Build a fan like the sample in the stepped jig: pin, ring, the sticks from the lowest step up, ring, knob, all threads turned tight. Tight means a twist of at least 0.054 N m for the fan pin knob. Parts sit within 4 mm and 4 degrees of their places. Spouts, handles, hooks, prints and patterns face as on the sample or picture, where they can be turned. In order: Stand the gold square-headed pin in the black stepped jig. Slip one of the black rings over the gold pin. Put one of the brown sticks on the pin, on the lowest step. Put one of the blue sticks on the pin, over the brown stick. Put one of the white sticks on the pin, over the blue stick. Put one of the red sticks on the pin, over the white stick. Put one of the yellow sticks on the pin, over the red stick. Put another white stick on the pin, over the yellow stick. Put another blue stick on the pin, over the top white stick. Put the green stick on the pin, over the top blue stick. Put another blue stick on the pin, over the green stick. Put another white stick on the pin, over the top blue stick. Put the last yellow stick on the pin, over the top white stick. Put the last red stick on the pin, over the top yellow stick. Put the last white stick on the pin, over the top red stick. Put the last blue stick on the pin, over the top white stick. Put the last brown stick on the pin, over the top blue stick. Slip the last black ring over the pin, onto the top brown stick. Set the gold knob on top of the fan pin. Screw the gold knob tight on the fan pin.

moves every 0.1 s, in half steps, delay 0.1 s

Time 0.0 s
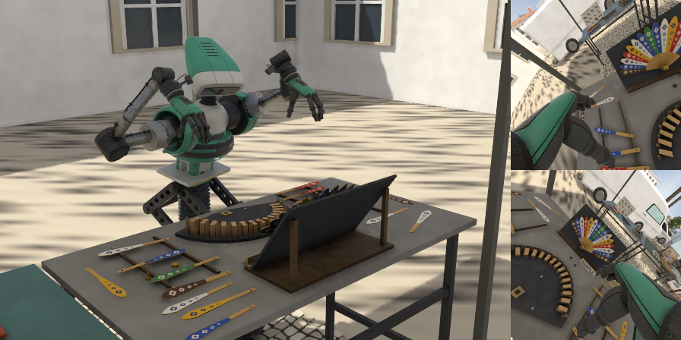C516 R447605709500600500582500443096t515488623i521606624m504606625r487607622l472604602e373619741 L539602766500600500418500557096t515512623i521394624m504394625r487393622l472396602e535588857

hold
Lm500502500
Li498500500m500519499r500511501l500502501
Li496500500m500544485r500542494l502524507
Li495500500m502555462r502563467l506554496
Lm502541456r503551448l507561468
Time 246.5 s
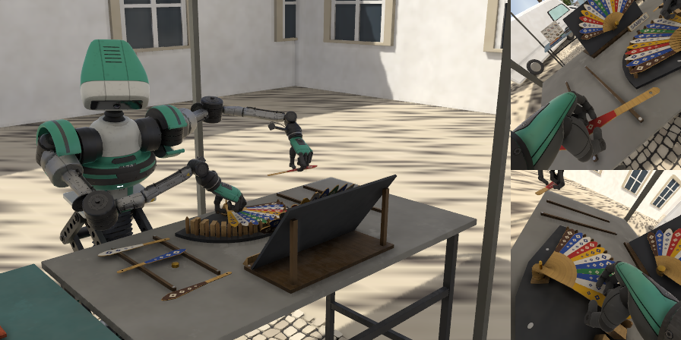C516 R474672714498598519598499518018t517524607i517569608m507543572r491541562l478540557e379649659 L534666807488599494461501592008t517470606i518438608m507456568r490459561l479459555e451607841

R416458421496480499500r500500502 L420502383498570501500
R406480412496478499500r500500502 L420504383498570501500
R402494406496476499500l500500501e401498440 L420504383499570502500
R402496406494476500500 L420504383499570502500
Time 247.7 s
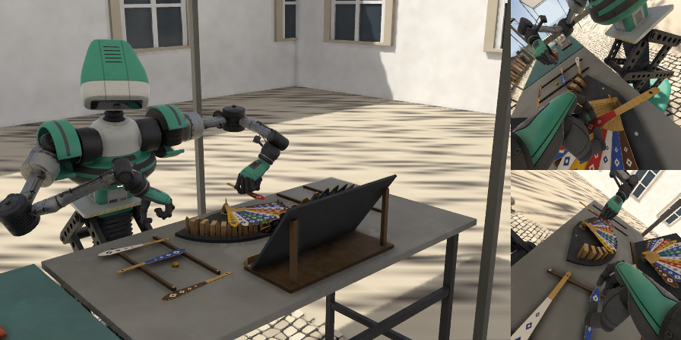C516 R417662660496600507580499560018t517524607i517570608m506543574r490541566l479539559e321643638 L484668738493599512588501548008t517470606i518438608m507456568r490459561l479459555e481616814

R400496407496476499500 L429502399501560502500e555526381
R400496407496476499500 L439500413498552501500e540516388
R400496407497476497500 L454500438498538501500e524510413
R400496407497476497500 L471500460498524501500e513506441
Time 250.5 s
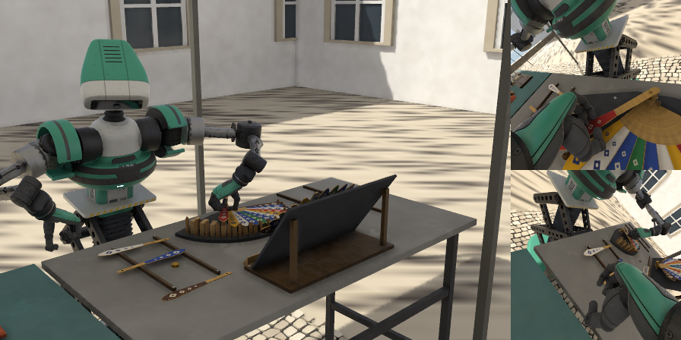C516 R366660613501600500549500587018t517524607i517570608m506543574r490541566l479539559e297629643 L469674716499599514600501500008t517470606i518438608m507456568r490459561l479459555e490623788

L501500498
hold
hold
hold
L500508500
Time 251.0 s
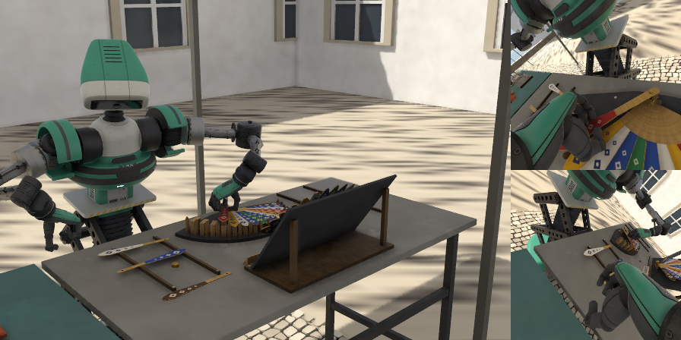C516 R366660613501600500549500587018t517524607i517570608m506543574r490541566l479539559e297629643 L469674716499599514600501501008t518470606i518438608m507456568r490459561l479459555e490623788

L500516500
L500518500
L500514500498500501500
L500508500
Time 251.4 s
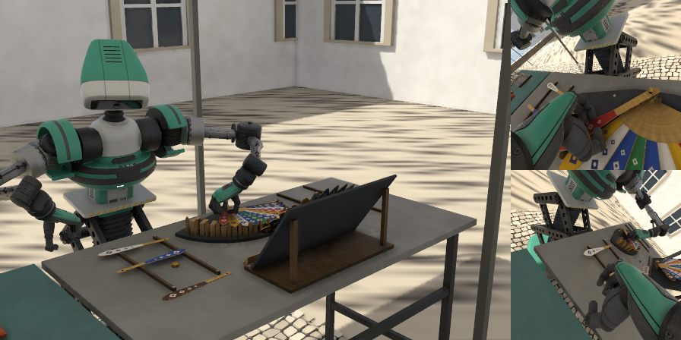C516 R366660613501600500549500587018t517524607i517570608m506543574r490541566l479539559e297629643 L469677716499599514600501501008t518470606i518438608m507456568r490459561l479459555e490624787

hold
L500500500
hold
Lt500499500
L500500500t500499500i500501500
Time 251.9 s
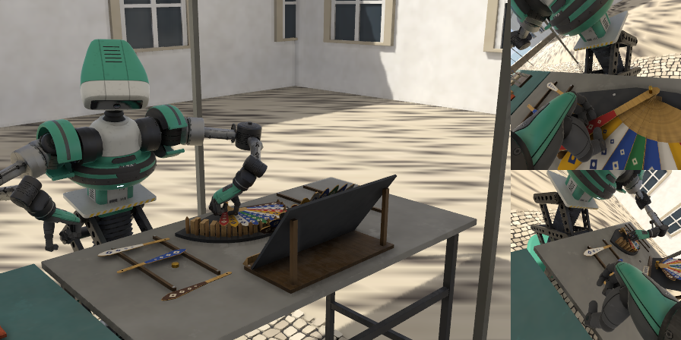C516 R366660613501600500549500587018t517524607i517570608m506543574r490541566l479539559e297629643 L469678716499599514600501501008t518470606i518438608m507456568r490459561l479459555e490624788

L500502500t500501500i500499500
Lt500502500i500498500
L498496501t500503500i500498500
L496476499t499504500i499495500m500500501r500500501l500500501
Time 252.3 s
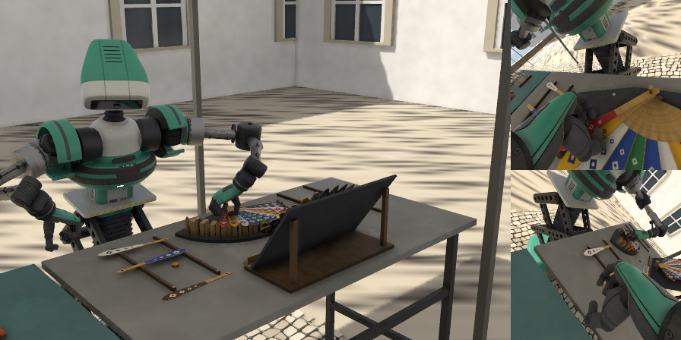C516 R366660613501600500549500587018t517524607i517570608m506543574r490541566l479539559e297629643 L469678716499599514600501501011t517472607i518436608m507456568r490459561l479459555e490624788

L488454495500504500500t499504500i499494500m500500503r500500502l500501502
L460442476500516500500m500500504r500501503l500502503
L425444454501530502500t500501500m500500504r500501503
L400464438500540500500m500500503r500501503l500500502e505496395
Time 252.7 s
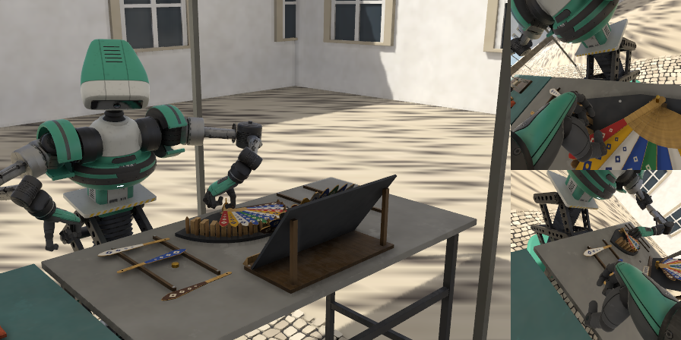C516 R366660614500600500549500587018t517524607i517570608m506543574r490541566l479539559e297629643 L461668711500599514599502490017t517476607i517430608m507456572r490460564l478461558e491623780

L388486433502544499500r500500502e496500379
L384498432500546500500i500500499e483506368
L384500432500546500500r500500501l501500501e467508364
L387500433500546500500e453504364
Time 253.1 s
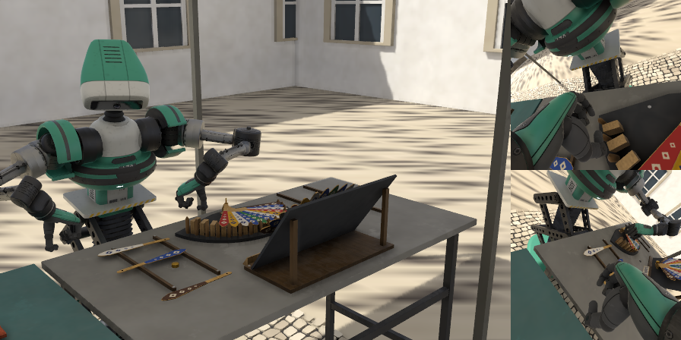C516 R366660613500600500549500587018t517524607i517570608m506543574r490541566l479539559e297629643 L438666697505599514591501459017t517476606i517430607m507456574r490460566l478461559e487623754

L385500434500546500500e439502365
L384500432498546501500e423502370
R500498500 L384502432499546502500e409494378
L387512435499544502500e397478387
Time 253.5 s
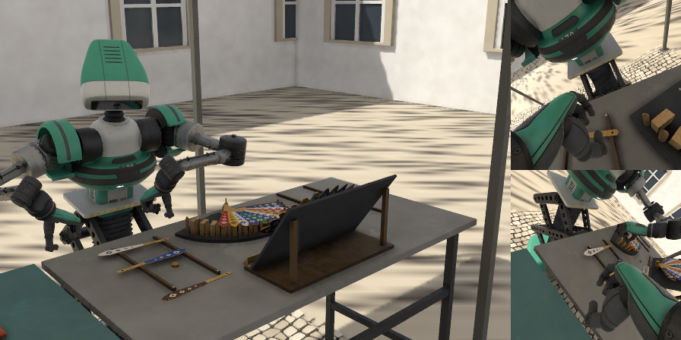C516 R366660613500600500549500587018t517524607i517570608m506543574r490541566l479539559e297629643 L415666684509599512573502431017t517476606i517430607m507456574r490460566l479461560e472623727

L393528440498542501500e391484403
L417548454498532499500e405504433
L446564469498522501500e431522461
L477560485
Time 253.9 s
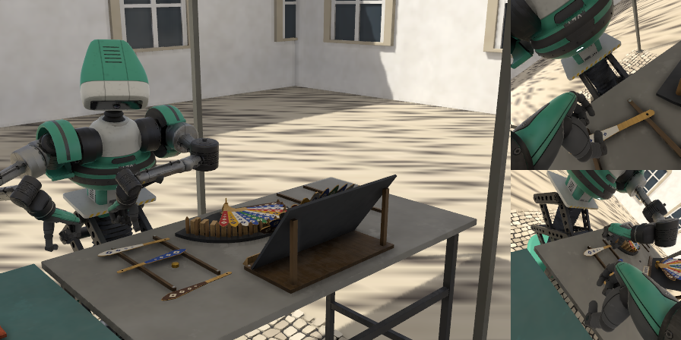C516 R365660613501600500549500587018t517524607i517570608m506543574r490541566l479539559e297629643 L397675674512599510555502416017t517476606i517430607m507456574r490460566l479461560e452623712

L493546496498504501500
L500522500
hold
hold
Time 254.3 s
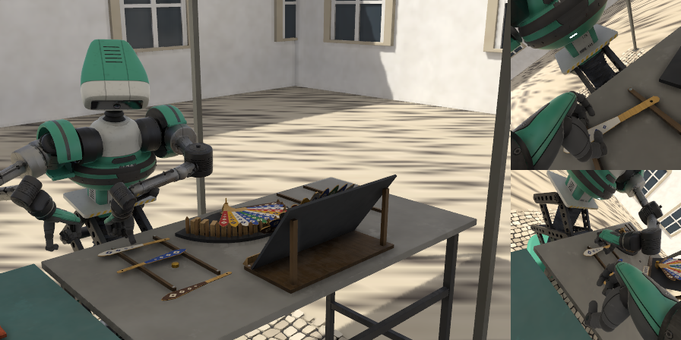C516 R366660613501600500549500587018t517524607i517570608m506543574r490541566l479539559e297629643 L396681673511599509553501415017t517476606i517430607m507456574r490460566l479461560e450626711

hold
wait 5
L501514498
L503528495
L501534496
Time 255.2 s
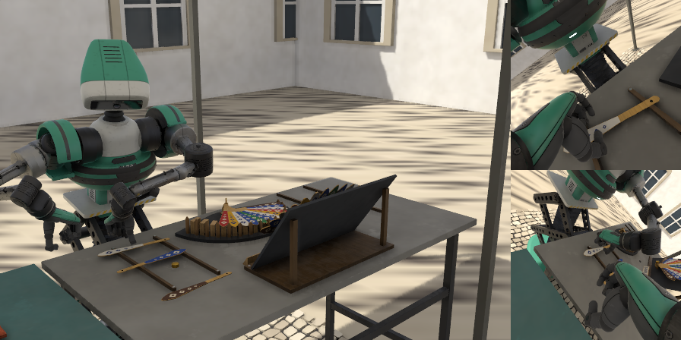C516 R366660613501600500549500587018t517524607i517570608m506543574r490541566l479539559e297629643 L396683673511599509553501415017t517476606i517430607m507456574r490460566l479461560e450627711

L499528498
L498516501
hold
L501500502
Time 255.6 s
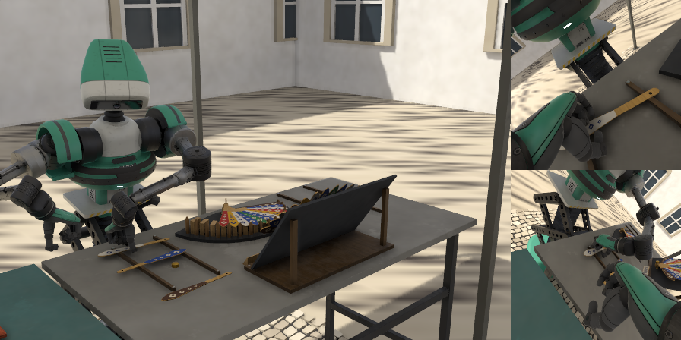C516 R366660613501600500549500587018t517524607i517570608m506543574r490541566l479539559e297629643 L396688672511599509553501415017t517476606i517430607m507456574r490460566l479461560e449629711

hold
hold
hold
L500500500t501495500i501505500
L500502500
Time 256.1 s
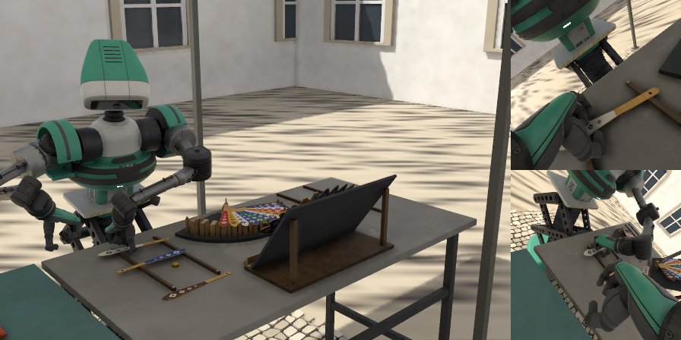C516 R366660613501600500549500587018t517524607i517570608m506543574r490541566l479539559e297629643 L396688673511599508553501415016t517475606i517431607m507456574r490460566l479461560e449629711

hold
Lt500498500i500504501
Li500504501
Lt500498500i500505500
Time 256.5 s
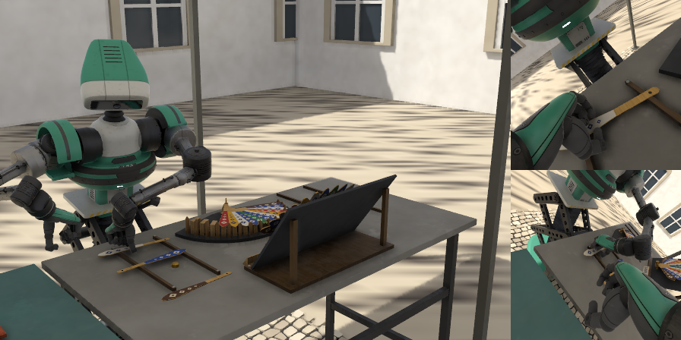C516 R366660613501600500549500587018t517524607i517570608m506543574r490541566l479539559e297629643 L396688673511599508553501415009t518471607i518437608m507456574r490460566l479461560e449629711

Lt500501499i500501499
Lt500499499i500502499m500500499r500500498l500500498
Lm500500497r500500497
R505500503 L500496500t500498499i500503499l500500497
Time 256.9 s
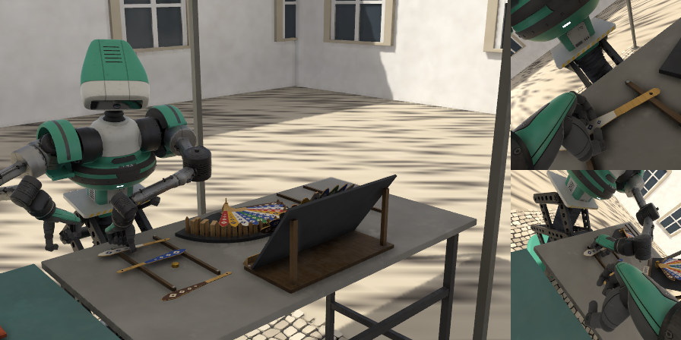C516 R366660613501600500549500587018t517524607i517570608m506543574r490541566l479539559e297629643 L396688673511599508553501415008t518471606i518438608m507456573r490460565l479461558e449629711

R525500510 L500478500m500500497r500500497
R549498520 L500452500m500500497r500499498l500499498e508474498
R574498528 L507418504500498500500r500499498e519460503
R584498533 L520398513500492500500e535454513
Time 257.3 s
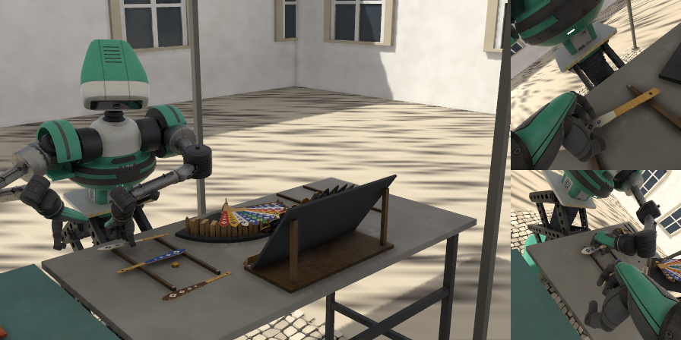C516 R375660617500600500549500587018t517524607i517570608m506543574r490541566l479539559e302633641 L397679673511599508553501415008t518470606i518438608m507456569r490459562l479460556e451625711

R572498528 L551414534500482500500e571464539
R549498520 L581446555500470500500e599480568
R525500510 L601478568502464501500e612498592
R509498504 L607494573502462501500e607502610
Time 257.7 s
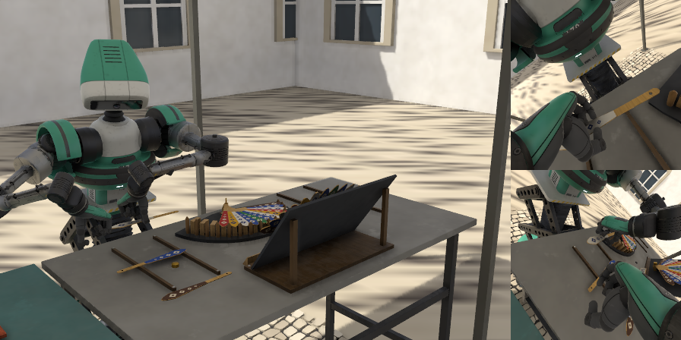C516 R386660621500600500549500587018t517524607i517570608m506543574r490541566l479539559e310636638 L411666682510599510568500426008t518470606i518438608m507456568r490459561l478460556e469620723

L607506574502460501500e594506617
L607504573502460499500e580502625
L607504573502460499500e565502632
L607504574502460499500e549498634
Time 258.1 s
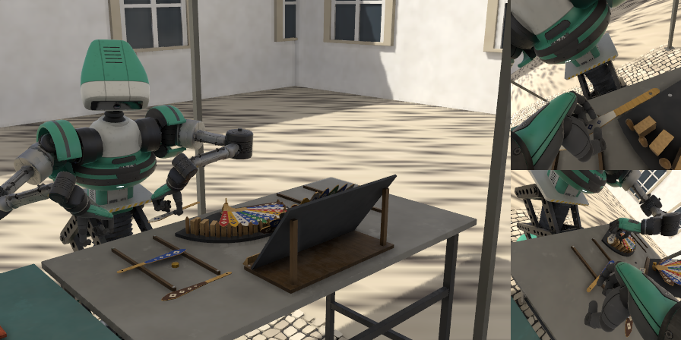C516 R386660621501600500549500587018t517524607i517570608m506543574r490541566l479539559e310636638 L433667697506599512585501448008t518470606i518438608m507456568r490459561l478460556e486620749

L607504573502460499500e534498634
L602504572502462499500e521496625
L590504563502468499500e510496607
L576504552500474500500e501498589
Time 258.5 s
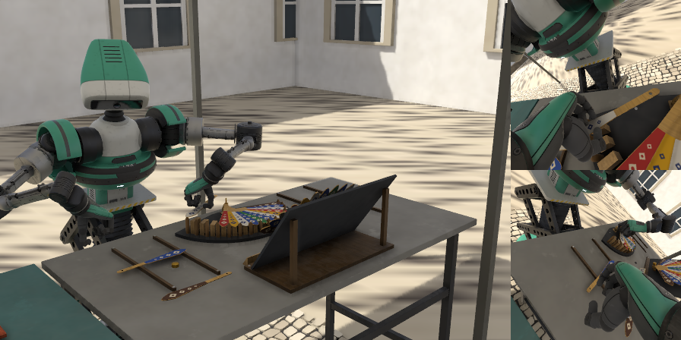C516 R386660621500600500549500587018t517524607i517570608m506543574r490541566l479539559e310636638 L454668711502599514596501473008t518470606i518438608m507456568r490459561l478460556e491620775

L556500537500480500500e497494559
L536500525502486499500
L518500512
hold
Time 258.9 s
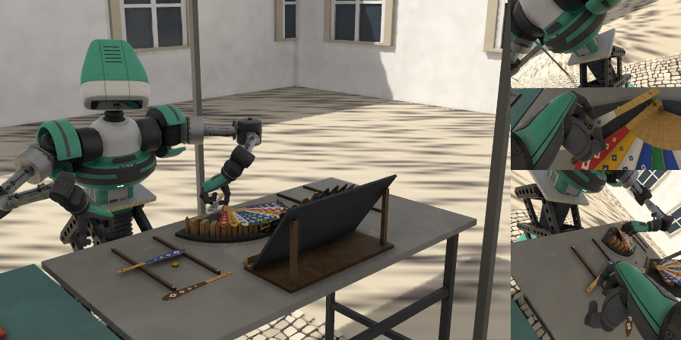C516 R386660621500600500549500587018t517524607i517570608m506543574r490541566l479539559e310636639 L462668716501599514599502483008t518470606i518438608m507456568r490459561l478460556e491619784

L500500500
L498500501499500498500
hold
L500498500
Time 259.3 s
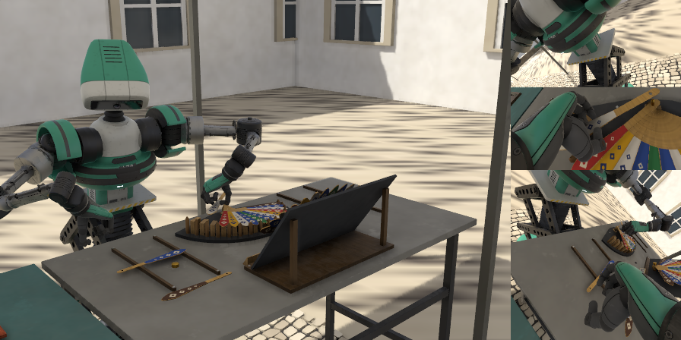C516 R386660621500600500549500587018t517524607i517570608m506543574r490541566l479539559e310636639 L462668716502599514599501483008t518470606i518438608m507456568r490459561l478460556e491619784

hold
hold
R513500511501488502500 L506512500502500501500
R528502526501472504500 L510524499504498501500
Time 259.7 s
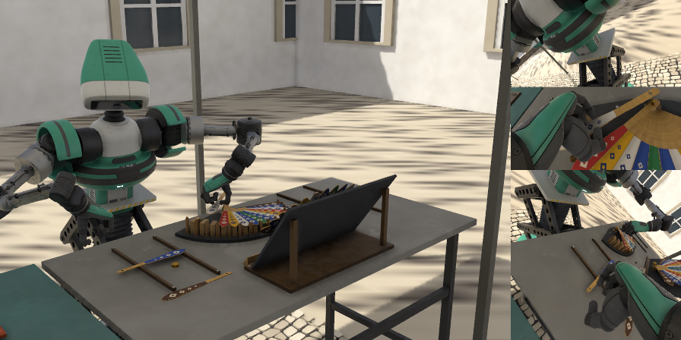C516 R386660621500600500547500588018t517524607i517570608m506543574r490541566l479539559e311636638 L463669716501599514599501483008t518470606i518438608m507456568r490459561l478460556e491619784

R551508544502452506500e569498481 L508524500
R566510559502438508500e589482478 L504514499
R574510567502428508500e604470480 L501508502
R577510570500424508500e612466486 L499506502
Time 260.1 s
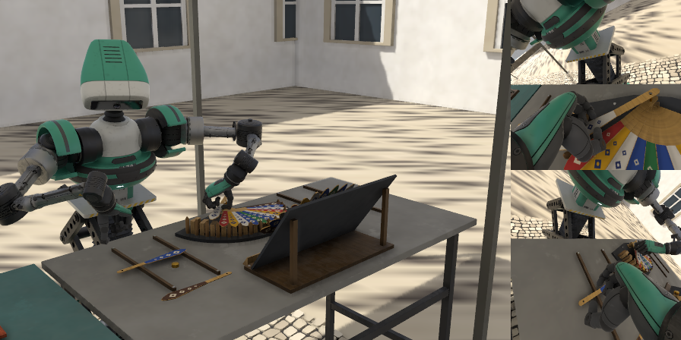C516 R399662632495600501507500600018t517524607i517570608m506543574r490541566l479539559e328634634 L464672716501599516599502484008t518470606i518438608m507456568r490459561l478460556e491620783

R577514570500424508500e619460495 L498506501
R575518571498426509500e619452505 L499504498
R572530567498428507500e614452517 L502500499
R565546563498434507500e609464528 L501502504
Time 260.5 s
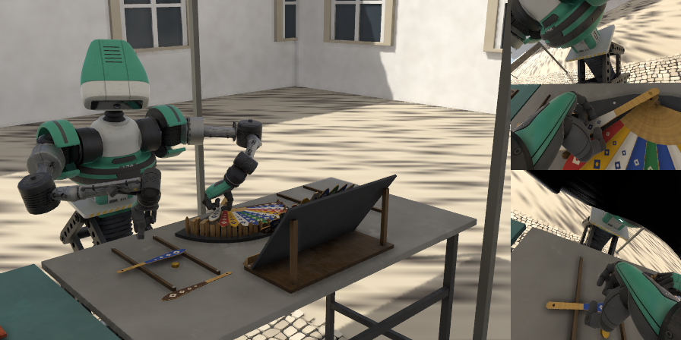C516 R415666646490599496455499590018t517524607i517570608m506543574r490541566l479539559e353625635 L464673716501599516599502484008t518470606i518438608m507456568r490459561l478460556e491620783

R548560547497452505500e582478527 L499502504
R530564527499470502500e551486521 L497502503
R511556511e525490510
R503538503499496498500e511488503 L499500498
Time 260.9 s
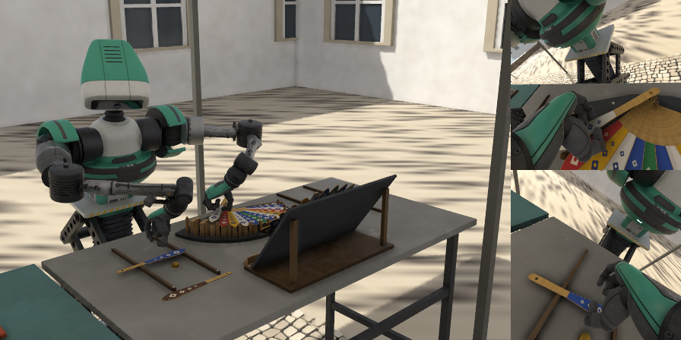C516 R422678653488599492435498576018t517524607i517570608m506543574r490541566l479539559e366621639 L464674717501599516599502484008t518470606i518438608m507456568r490459561l478460556e491621784

R500518500e502492499
Re500496500
L500498500
R498500501
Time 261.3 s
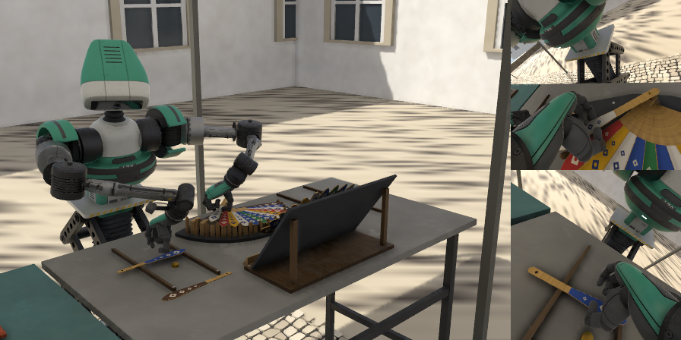C516 R422680653489599491434499576018t517524607i517570608m506543574r490541566l479539559e366620639 L464674717501599516599501484008t518470606i518438608m507456568r490459561l478460556e491621783

hold
hold
R500498500
hold
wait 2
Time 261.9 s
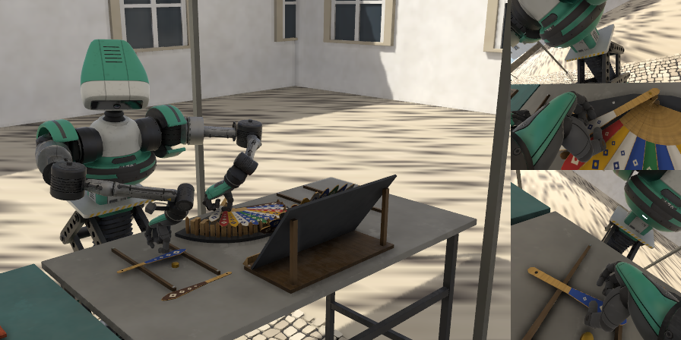C516 R422681653489599491435499576018t517524607i517570608m506543574r490541566l479539559e366620639 L464674717501599516599502484008t518470606i518438608m507456568r490459561l478460556e491621783

R503514495500498500500 L498512501500502500500
R505530488 L498522501
R506536490 L498518501
R503528495 L500506500
R500516500
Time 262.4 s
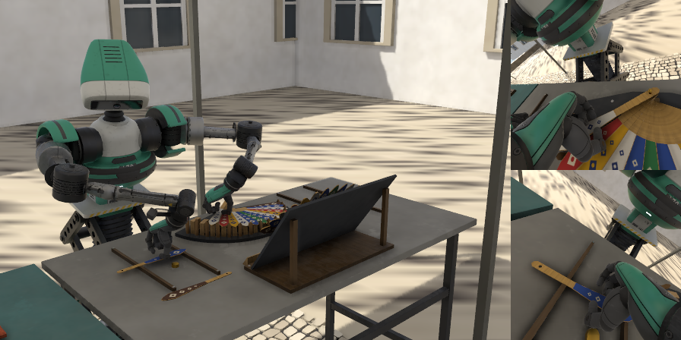C516 R423686651489599492434499575018t517524607i517570608m506543574r490541566l479539559e368623640 L464677716501599516599502483008t518470606i518438608m507456568r490459561l478460556e491622783

hold
hold
hold
hold
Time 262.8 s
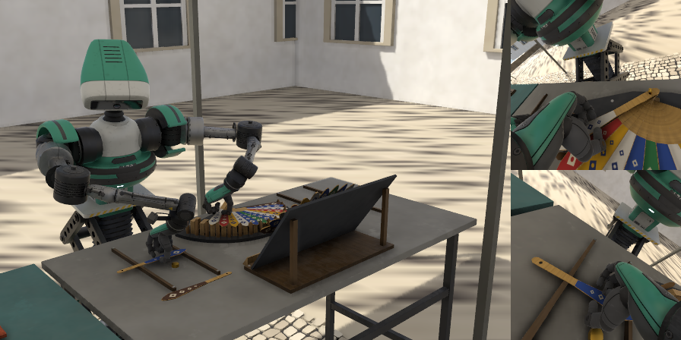C516 R423688651489599491434499575018t517524607i517570608m506543574r490541566l479539559e368624640 L464677717501599516599502483008t518470606i518438608m507456568r490459561l478460556e491622783

Rt501505500i501495500 L500502500t500499500i500502499
R500500500 Lt499500500i500501500
Ri500495500 Lt500501500i500499500
Ri500495500 L498496501t500502500i500498500
Rt499501500i500495500 L500476500500498500500t500503500i500497500
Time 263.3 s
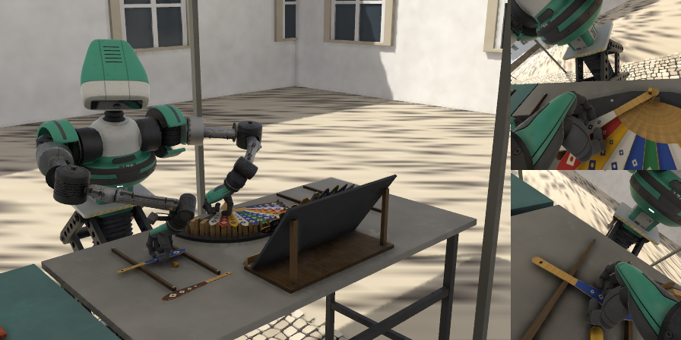C516 R423688651489599491434499575011t518528607i518565608m507543574r490541566l479539559e368624640 L464677717501599516599502483009t517471606i518438608m507456568r490459561l478460556e491622783

Rt500502500i501495500 L505452503500490500500t499505500i499494500m500500501r500500501l500500501
Rt499499499i500499499 L523440508498466499500i499494500m500500503r500500502l500500502
Rt500501498i500498498m500501498r500500498l500500498 L542442516496440499500t500502500m500500504l500501503
Rt500502498i500497498m500500497r500500497 L553460521494422500500m500500504r500500502
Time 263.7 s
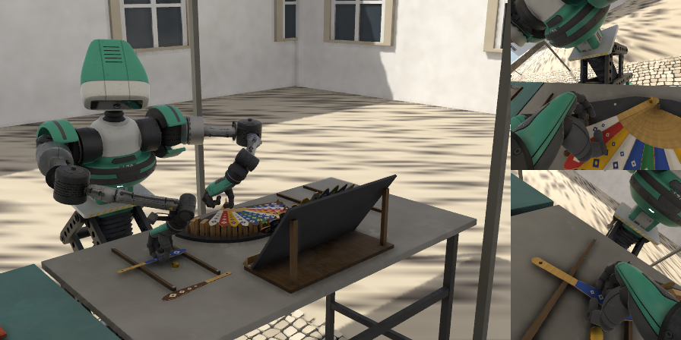C516 R423688651489599491434499575009t517528607i518562608m507543574r490541566l479539559e368624640 L466668717499599515600501499017t517476606i517431608m507457570r490459563l478460557e490619791

R501496502t501503499m500500497l500500497 L556478524493416498500r500500502l501501502
R500478500m500500497r500500497 L556490524495416497500r500500502
R500452500r500501498l500501498e499464496 L554492523495416495500m500500501
R502418506500506500500m500500498e496440495 L553492521495416495500r500500501
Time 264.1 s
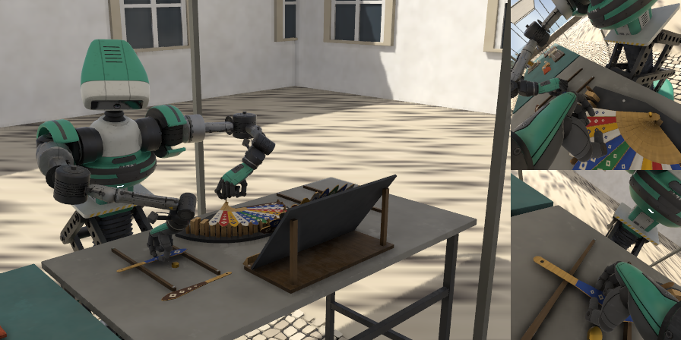C516 R423685651489599492434499575008t518530606i518562608m507543570r490540562l479539556e367621640 L478664722493599509584501555017t517476606i517430608m507457573r490459565l479461559e483616811

R508396514500516500500e495440495 L554490523494416493500
R520414534500542500500e495464495 L554492523496416493500
R531448554501566502500e490486494 L554492523498416492500
R539480566501578502500e488500493 L553490519498418494500
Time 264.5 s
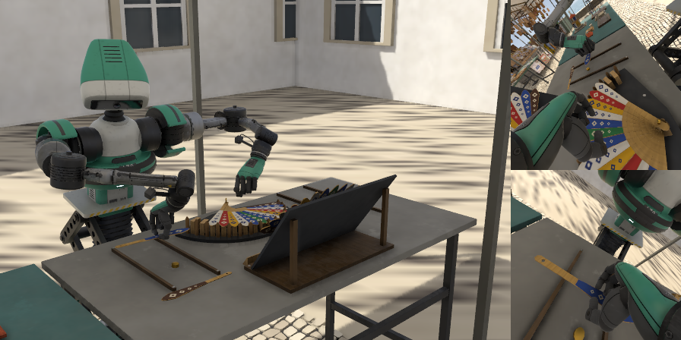C516 R426668656488599493450500587008t518530606i518562608m507543568r490541561l478540555e366612639 L489662726495600502538500593017t517476606i517430608m507457574r490459566l479461559e473613825

R541496568500582500500e477512490 L551490519498420494500e457496539
R540502570502582499500e469514486 L544492517500426494500e469498529
R539502568502582499500e465506485 L537492515500436494500e481498520
R539504568501582498500e467498486 L528494511501454496500
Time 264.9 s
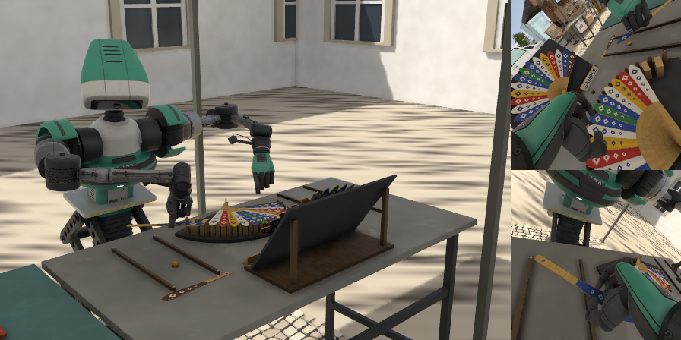C516 R434666670486599501504499600008t518530606i518562608m507543568r490541561l478540555e361614637 L499661729498600500484500599017t517476606i517430608m507457574r490459566l479461559e466613831

R539504568499584498500e468488488 L521494507501470496500
R540506570501584498500e475480492 L509500504501484498500
R540504570501582498500e482466496
R537502569501580498500e499450504
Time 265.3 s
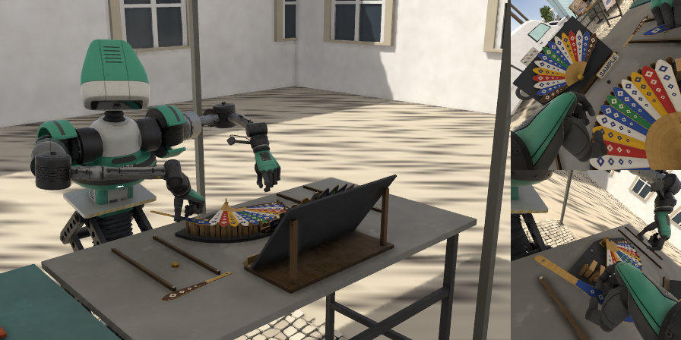C516 R443667684489599508558500581008t518530606i518562608m507543568r490541561l478540555e357609635 L503660730500600500465500594017t517476606i517430608m507457574r490459566l479461559e465612832

R535504567502578499500e517430516
R531504560501570498500e529414529
R528504550499560498500e537402544
R525502545499554498500e544404556
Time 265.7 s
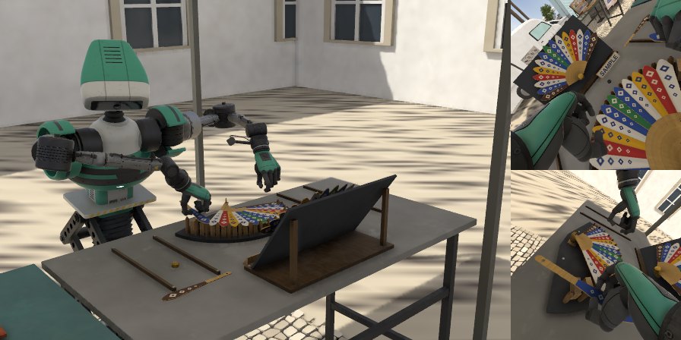C516 R450668696495599513591499541008t518530606i518562608m507543568r490541561l478540555e362593641 L503660730500600500465500594017t517476606i517430608m507457574r490459566l479461559e465612832

R523506546500554500500e549446549
R523502548500556500500e549490534
R526502549500558500500e553514529
R529500546499558498500e558512536
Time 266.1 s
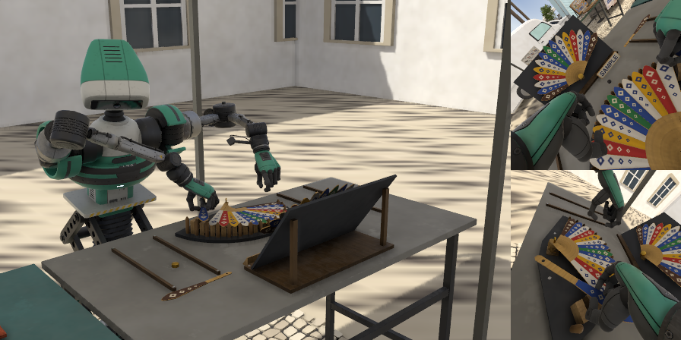C516 R456668706500599513600499504008t518530606i518562608m507543568r490541561l478540555e372587649 L503660730500600500465500594017t517476606i517430608m507457574r490459566l479461559e465612832

R527500547499554498500e561502550
R521500538500544500500
R513500525500530500500
R505502511500516500500
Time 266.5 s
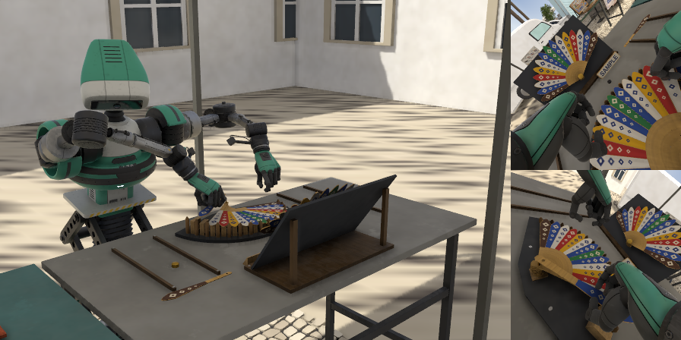C516 R461668715505599512596499470008t518530606i518562608m507543568r490541561l478540555e383588657 L503660730500600500465500594017t517476606i517430608m507457574r490459566l479461559e465612832

hold
hold
R500498500
hold
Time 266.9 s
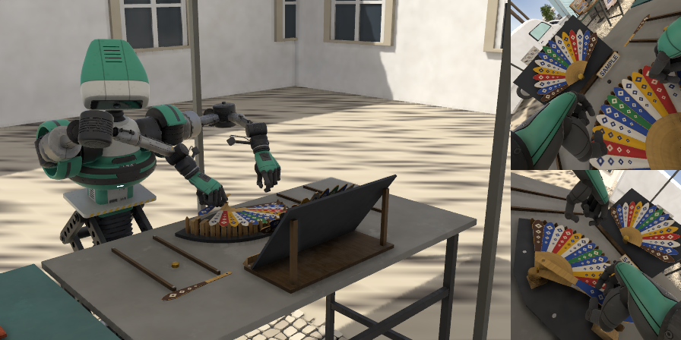C516 R461668715506599512594498466008t518530606i518562608m507543568r490541561l478540555e383588658 L503660730500600500465500594017t517476606i517430608m507457574r490459566l479461559e465612832

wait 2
R495506504499494498500
R492510508499490498500
R493512506499492498500
R499508502
